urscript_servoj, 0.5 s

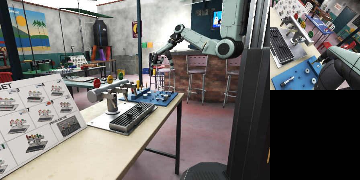R joints 56 -7 124 29 -93 -47, 375 -237 1019, 0 0 -100, 100 -2 0, 82, tips 20 -13 147, 19 125 148, 8 53 90, -13 49 80. Torso joints 824. Base. Camera 510 840 1149, 5 -97 -25, -100 -4 -4
servoj([0.9770, -0.1267, 2.1628, 0.5146, -1.6258, -0.8219])
rq_move(73)
set_thumb([0.020, -0.013, 0.147])
set_index([0.019, 0.125, 0.148])
set_middle([0.008, 0.053, 0.090])
set_ring([-0.013, 0.049, 0.080])
set_torso([0.824])
set_base([0.000, 0.000, 0.0000])

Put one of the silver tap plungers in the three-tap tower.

servoj([0.9770, -0.1280, 2.1645, 0.5139, -1.6254, -0.8225])
set_thumb([0.020, -0.013, 0.148])
set_ring([-0.013, 0.048, 0.080])
set_base([0.000, 0.000, -0.1832])
